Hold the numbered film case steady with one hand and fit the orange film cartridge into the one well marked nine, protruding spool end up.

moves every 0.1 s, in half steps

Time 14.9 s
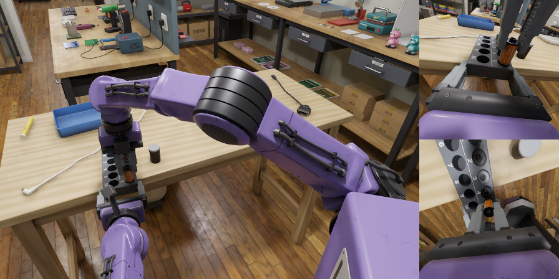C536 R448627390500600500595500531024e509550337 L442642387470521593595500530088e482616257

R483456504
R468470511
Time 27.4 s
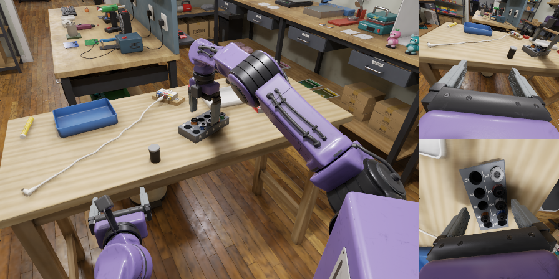C536 R497628463499600500572501430094e525561385 L449627366470521593595500530094e470613231

R511380483e515452482
R514390475
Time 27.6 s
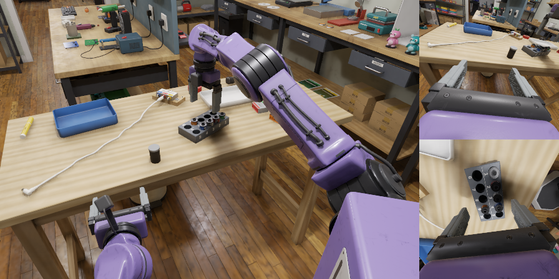C536 R498618462499600500572501430094e526557383 L448627366470521593595500530094e470613231

R518414468
R519438467
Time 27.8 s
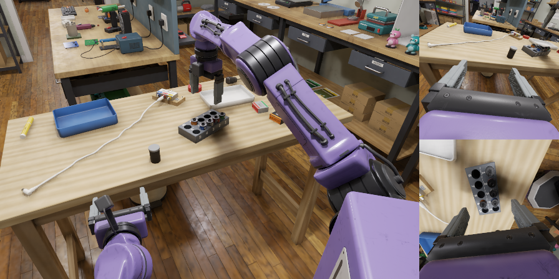C536 R499610460499600501572501430094e528552381 L449627366470521593595500530094e470613231

R514464475
hold
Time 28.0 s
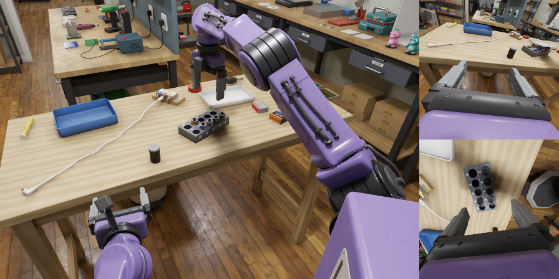C536 R500606457499600501572501430094e528548378 L449627366470521593595500530094e470613231

R503496497499500497500
hold
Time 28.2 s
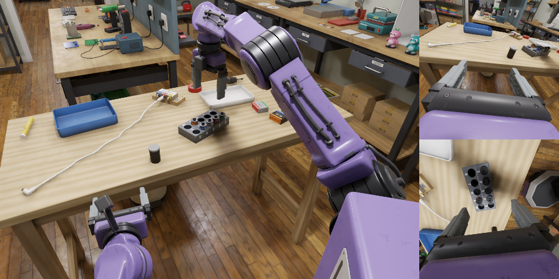C536 R501605457500600500572501430094e529548377 L449627366470521593595500530094e470613231

hold
hold
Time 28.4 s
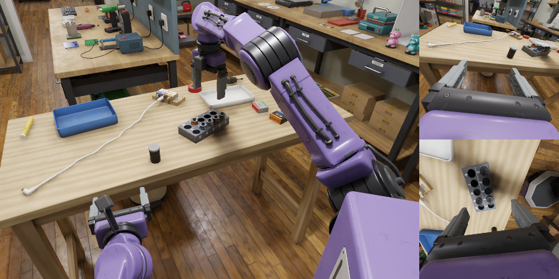C536 R501605457500600500572500430094e528548378 L449627366470521593595500530094e470613231

hold
hold
R498502499
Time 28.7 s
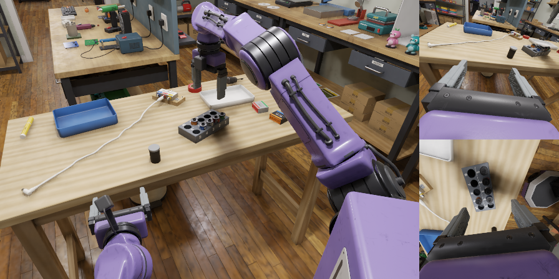C536 R501605457500600500572500430094e528548378 L449627366470521593595500530094e470613231

hold
hold
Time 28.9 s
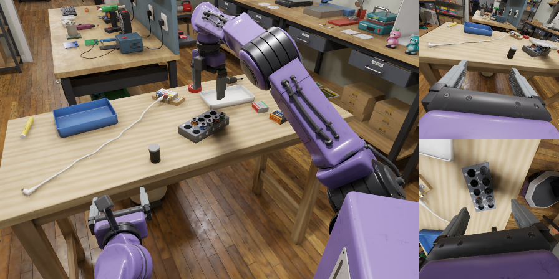C536 R501605457500600500572500430094e528548378 L449627366470521593595500530094e470613231

hold
hold
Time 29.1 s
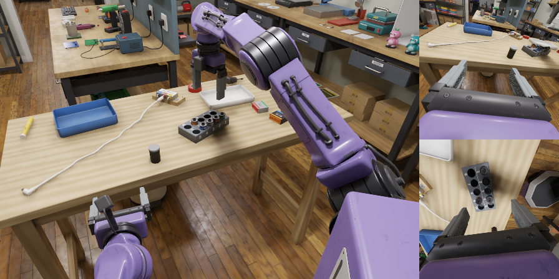C536 R500605457500600500572500430094e528548378 L449627366470521593595500530094e470613231

hold
hold
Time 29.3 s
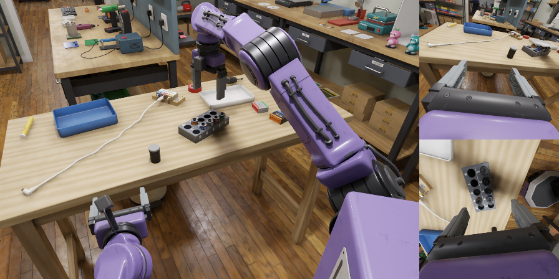C536 R500605457500600500572500430094e528548378 L449627366470521593595500530094e470613231

hold
hold
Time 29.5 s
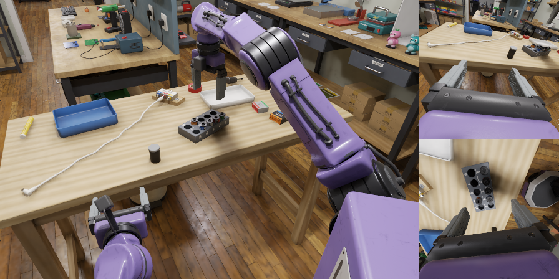C536 R500605457500600500572500430094e528548378 L449627366470521593595500530094e470613231

done
